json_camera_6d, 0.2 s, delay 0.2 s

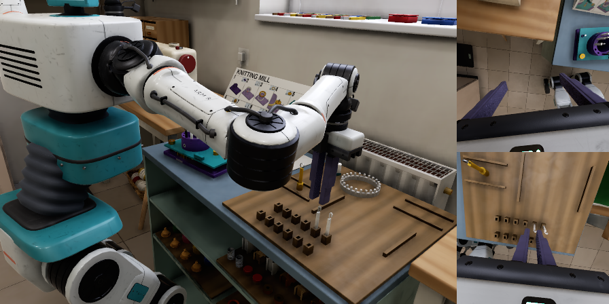R 203 97 760, -2 90 43, 61 35 -71, 16. L -391 -312 1236, -1 91 41, 79 26 -55, 128. Base. Camera 1236, 1 -91 -41
{"right": {"position": [0.203, 0.097, 0.760], "rotation": [0.792, -0.244, 0.560, 0.611, 0.351, -0.710], "gripper": 0.016}, "left": {"position": [-0.391, -0.312, 1.236], "rotation": [0.610, -0.319, 0.725, 0.792, 0.261, -0.551], "gripper": 0.128}, "base": [0.000, 0.000, 0.000]}

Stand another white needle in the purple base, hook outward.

{"right": {"position": [0.206, 0.099, 0.756], "rotation": [0.805, -0.231, 0.546, 0.593, 0.339, -0.731], "gripper": 0.016}, "left": {"position": [-0.392, -0.312, 1.236], "rotation": [0.610, -0.319, 0.725, 0.792, 0.261, -0.551], "gripper": 0.128}, "base": [0.000, 0.000, 0.000]}
